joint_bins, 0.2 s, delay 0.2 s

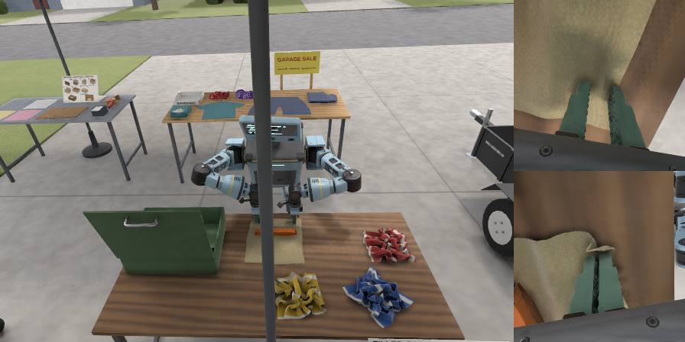R joints 136 31 -113 124 -89 71 0, 395 -109 14, 0 0 -100, -100 -1 0, 2. L joints 124 33 -101 123 -93 81 0, 398 107 14, -1 1 -100, -100 1 1, 20. Torso joints 333. Base. Camera 1735 7 1265, -83 -6 -56, -4 100 -5

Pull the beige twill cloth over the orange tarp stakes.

128 128 128 128 128 128 128 11 128 129 128 127 129 128 127 37 128 128 128 128
